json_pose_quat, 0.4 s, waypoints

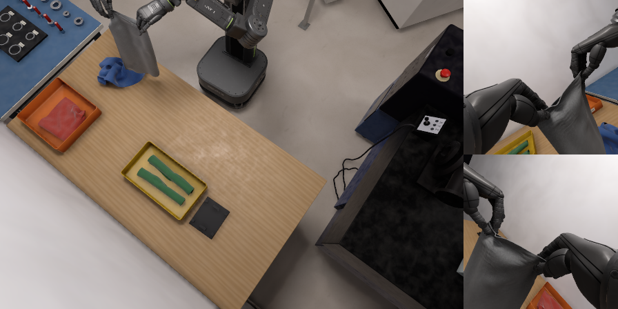R 617 -127 1231, 34 37 -86, 82 34 47, 0, tips 12 36 105, 19 43 106, 3 41 106, -11 38 102, -23 40 92. L 594 -7 1231, 37 -42 -83, -87 16 -47, 0, tips 14 -31 105, 17 -43 106, 4 -40 106, -10 -38 102, -23 -70 92. Base. Camera 1034 676 2095, -24 -16 -96, -55 84 0
{"right": {"position": [0.617, -0.127, 1.231], "rotation": [0.046, 0.515, 0.817, 0.257], "gripper": 0.000, "thumb": [0.012, 0.036, 0.105], "index": [0.019, 0.043, 0.106], "middle": [0.003, 0.041, 0.106], "ring": [-0.011, 0.038, 0.102], "little": [-0.023, 0.040, 0.092]}, "left": {"position": [0.594, -0.007, 1.231], "rotation": [0.023, -0.579, 0.761, -0.290], "gripper": 0.000, "thumb": [0.014, -0.031, 0.105], "index": [0.017, -0.043, 0.106], "middle": [0.004, -0.040, 0.106], "ring": [-0.010, -0.038, 0.102], "little": [-0.023, -0.070, 0.092]}, "base": [0.000, 0.000, 0.000]}

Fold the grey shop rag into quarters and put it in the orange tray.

{"right": {"position": [0.617, -0.127, 1.232], "thumb": [0.019, 0.074, 0.080], "index": [0.015, 0.020, 0.093], "middle": [0.005, 0.029, 0.098]}, "left": {"thumb": [0.018, -0.068, 0.081], "index": [0.015, -0.020, 0.093], "middle": [0.005, -0.028, 0.099], "ring": [-0.010, -0.039, 0.102]}}
